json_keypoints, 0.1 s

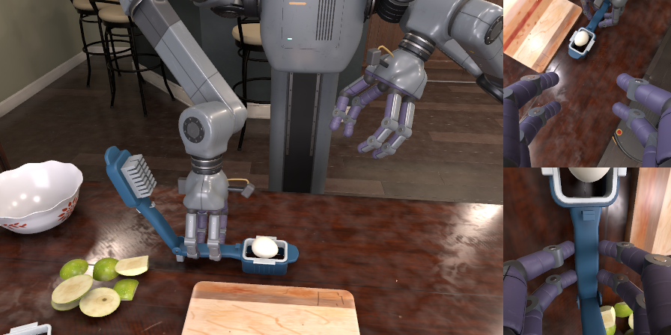R 670 -203 39, 19 -1 -98, 98 2 18, 27, tips 22 -24 174, 22 23 174, -22 21 174, -22 -23 174. L 557 86 256, 24 -46 -86, -87 -49 2, 74, tips 22 47 176, 22 -46 176, -22 -47 176, -22 47 176. Camera 1250 -52 624, -83 -9 -55, -10 99 0
{"right": {"points": [647.9, -202.1, 157.1, 646.9, -203.8, 34.8, 693.3, -203.1, 43.6], "thumb": [22.1, -23.5, 174.2], "index": [22.1, 22.9, 174.2], "middle": [-22.1, 21.5, 173.8], "ring": [-22.1, -23.2, 174.5]}, "left": {"points": [529.0, 140.8, 358.5, 516.3, 62.6, 256.7, 598.6, 109.0, 254.6], "thumb": [22.1, 47.2, 175.7], "index": [22.1, -46.4, 175.7], "middle": [-22.1, -46.9, 175.8], "ring": [-22.1, 46.8, 175.7]}}

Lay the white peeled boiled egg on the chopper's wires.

{"right": {"points": [647.6, -202.1, 154.8, 654.5, -203.6, 34.0, 686.1, -203.1, 40.0], "thumb": [22.1, -15.4, 171.8], "index": [22.1, 8.5, 168.5], "middle": [-22.1, 9.2, 169.5], "ring": [-22.1, -7.6, 169.1]}, "left": {"points": [528.7, 141.1, 358.7, 515.6, 62.9, 256.9, 598.3, 109.4, 254.9], "thumb": [22.1, 47.3, 175.7], "middle": [-22.1, -47.3, 175.8], "ring": [-22.1, 47.2, 175.7]}}
